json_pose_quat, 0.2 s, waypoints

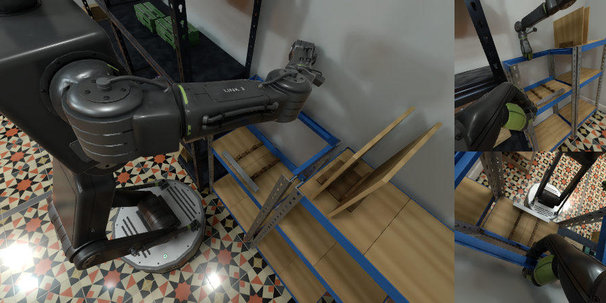R 618 -211 275, 53 -20 -83, -80 22 -56, 10, tips 14 33 124, 23 58 125, 5 57 124, -10 43 56, -22 42 50. L 194 62 224, 12 -57 -81, -89 30 -34, 0, tips 14 -42 123, 22 -51 126, 4 -49 125, -12 -51 122, -28 -53 110. Base. Camera 20 -465 828, 41 39 -83, 75 -66 5
{"right": {"position": [0.618, -0.211, 0.275], "rotation": [0.157, -0.573, 0.765, -0.249], "gripper": 0.010, "thumb": [0.014, 0.033, 0.124], "index": [0.023, 0.058, 0.125], "middle": [0.005, 0.057, 0.124], "ring": [-0.010, 0.043, 0.056], "little": [-0.022, 0.042, 0.050]}, "left": {"position": [0.194, 0.062, 0.224], "rotation": [0.109, 0.519, -0.798, 0.285], "gripper": 0.000, "thumb": [0.014, -0.042, 0.123], "index": [0.022, -0.051, 0.126], "middle": [0.004, -0.049, 0.125], "ring": [-0.012, -0.051, 0.122], "little": [-0.028, -0.053, 0.110]}, "base": [0.000, 0.000, 0.000]}

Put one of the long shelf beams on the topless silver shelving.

{"right": {"position": [0.618, -0.211, 0.272], "rotation": [0.158, -0.571, 0.765, -0.250], "gripper": 0.000, "thumb": [0.015, 0.035, 0.124], "index": [0.023, 0.058, 0.124], "middle": [0.005, 0.050, 0.121], "little": [-0.022, 0.042, 0.051]}, "left": {"thumb": [0.014, -0.044, 0.122], "index": [0.022, -0.049, 0.125]}}
